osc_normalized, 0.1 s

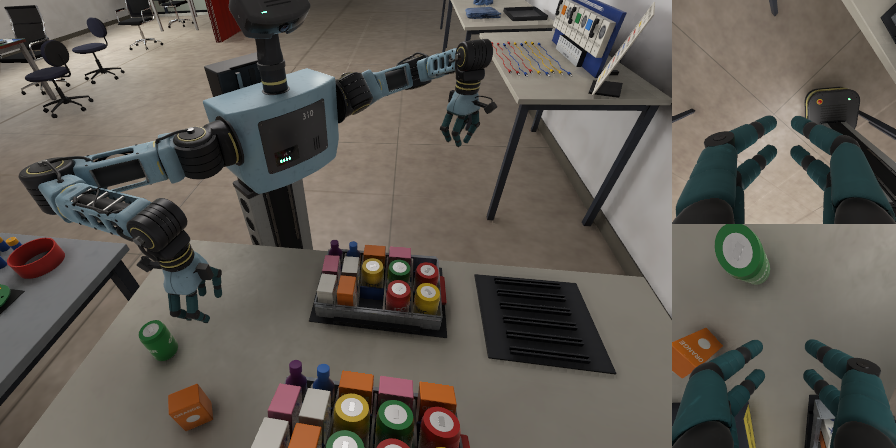R 287 -387 136, 0 2 -100, -64 77 2, 43, tips 19 -30 131, 19 30 131, -19 30 131, -19 -30 131. L 332 401 230, 0 0 -100, -10 -100 0, 14, tips 18 15 131, 19 -15 131, -19 -16 131, -19 15 131. Base. Camera 810 -420 703, -60 45 -66, 64 76 -6

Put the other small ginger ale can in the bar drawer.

[-0.069, -0.132, 0.000, 0.000, 0.000, 0.000, 0.23, 0.000, 0.000, 0.000, 0.000, 0.000, 0.000, 0.000, 0.000, 0.000, 0.000, 0.000, 0.000, 0.000, 0.000, 0.000, 0.000, 0.000, 0.000, 0.75, 0.000, 0.000, 0.000, 0.000, 0.000, 0.000, 0.000, 0.000, 0.000, 0.000, 0.000, 0.000, 0.000, 0.000, 0.000]
